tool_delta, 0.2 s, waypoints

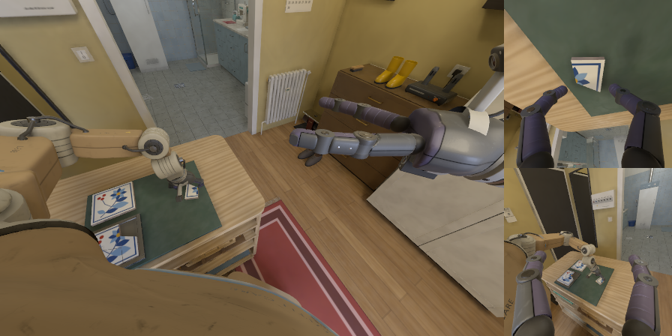R 87 115 187, -88 8 47, 48 20 85, 126, tips 0 -74 146, 0 74 147. L -247 587 403, -5 94 33, -98 1 -17, 65, tips 0 41 146, 0 -40 146. Base. Camera 649, 2 75 66, 100 -2 0

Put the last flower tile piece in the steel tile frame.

R500500500500500500500 L500500500500500500501t500500500i500500500
